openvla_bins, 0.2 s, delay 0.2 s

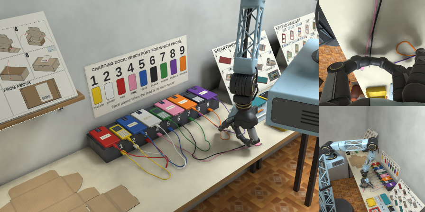R 350 147 1339, 16 82 55, -45 -43 78, 0, tips 0 -15 157, 30 119 161, 0 3 158, -30 118 163. Base. Camera 822, -8 -87 -48

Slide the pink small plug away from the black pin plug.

128 126 127 128 128 128 0 128 128 128 128 124 130 128 129 128 128 125 130 128 128 128
